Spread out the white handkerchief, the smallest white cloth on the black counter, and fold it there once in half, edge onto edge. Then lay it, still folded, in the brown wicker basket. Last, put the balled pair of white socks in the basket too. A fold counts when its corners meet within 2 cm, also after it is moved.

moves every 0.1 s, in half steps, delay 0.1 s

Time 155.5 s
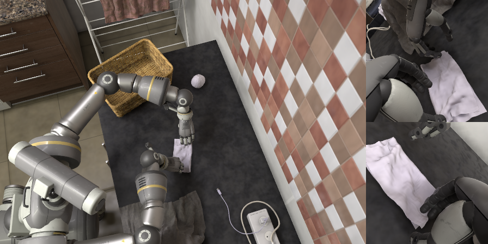C565 R483873372492600498598508521029t513519604i518560606m503561606r490560603l477561592e465814288 L495863403500600500493500600041t513487604i518434605m504434605r489434602l477432592e421809439

R502484496501496494500
hold
hold
hold
R503492489500496500500 L500508496500502500500
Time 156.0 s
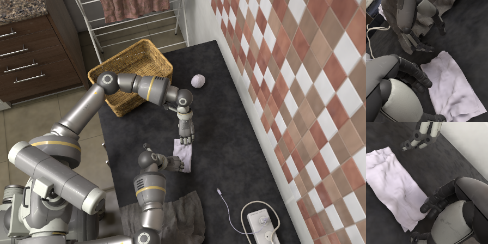C565 R483868371497600499597503524029t513519604i518560606m503560605r490560603l477561592e465811286 L495863403500600500493500600041t513487604i518434605m504434605r489434602l477432592e421809439

R506482475500492500500 L499516494500504500500
R510472459501488497500 L498526489500506500500
R510466452501486497500 L499532487500508500500
R513460448501484497500 L499534487500510500500
R512462450501484497500 L499534487500508500500
